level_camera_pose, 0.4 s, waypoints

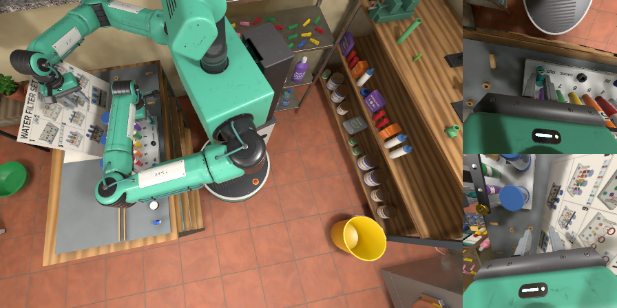R -616 709 460, 0 100 0, -89 0 -45, 37. L -396 846 458, 0 100 0, 18 0 -98, 16. Base. Camera 1836, -1 95 31, 100 1 0
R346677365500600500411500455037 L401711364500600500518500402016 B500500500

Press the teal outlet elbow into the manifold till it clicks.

L402713364501600500516500401007
